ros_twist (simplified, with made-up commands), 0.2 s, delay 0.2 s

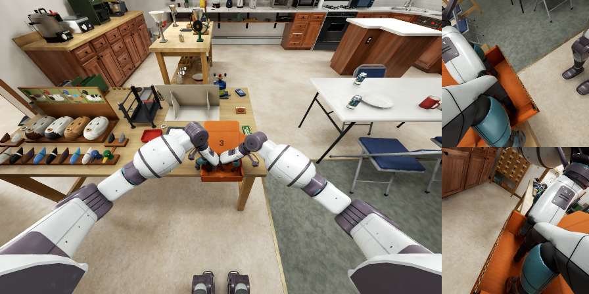R 552 -40 823, 1 1 -100, 9 100 1, 20, tips 22 30 153, 22 87 155, 9 54 93. L 543 94 843, 1 43 -90, -1 90 43, 23, tips 21 -29 153, 22 -89 154, 9 -55 93. Base. Head 0 50. Camera 117 0 1535, 64 0 -76, 0 -100 0

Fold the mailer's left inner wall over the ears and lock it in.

right_twist: {linear: {x: -0.001, y: -0.043, z: 0.060}, angular: {x: 0.00, y: 0.00, z: 0.00}}
right_gripper: {position: 0.020}
right_thumb: {thumb_x: 0.000, thumb_y: -0.003, thumb_z: 0.005}
right_index: {index_x: 0.000, index_y: 0.000, index_z: 0.000}
right_middle: {middle_x: 0.000, middle_y: 0.000, middle_z: 0.000}
left_twist: {linear: {x: 0.000, y: 0.000, z: -0.002}, angular: {x: 0.00, y: 0.00, z: 0.00}}
left_gripper: {position: 0.019}
left_thumb: {thumb_x: 0.001, thumb_y: -0.006, thumb_z: 0.000}
left_index: {index_x: 0.000, index_y: 0.000, index_z: 0.000}
left_middle: {middle_x: -0.005, middle_y: 0.001, middle_z: -0.001}
cmd_vel: {linear: {x: 0.000, y: 0.000}, angular: {z: 0.00}}
head: {pan: 0.00, tilt: 0.00}
